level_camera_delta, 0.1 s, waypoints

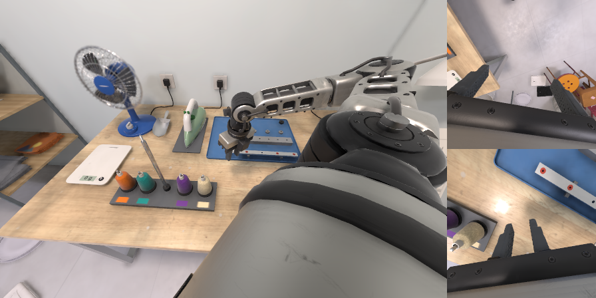R 33 403 372, -9 99 12, 80 0 60, 29. L -510 126 -139, 0 100 0, -63 0 -78, 110. Base. Head -51 45. Camera 521, 0 71 71, 100 0 0

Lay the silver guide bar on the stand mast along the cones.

R517511514498482498500 L500499500 B500500500 E501500
